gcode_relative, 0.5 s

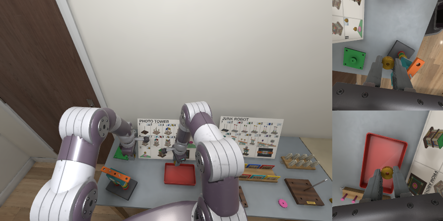R 398 -205 925, -2 10 -99, 100 6 -1, 25. L 450 34 1037, -1 0 -100, -94 35 1, 25. Base. Head -17 43. Camera 23 -24 1742, 70 -22 -69, -29 -96 0

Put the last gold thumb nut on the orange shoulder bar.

T1 G91 G1 X0.0 Y1.3 Z0.2 A0.0 B0.0 C0.0 S15.7
T2 G91 G1 X0.1 Y1.5 Z-0.1 A-0.1 B0.0 C0.0 S16.6
M100 (base) -12.3 117.2 0.1
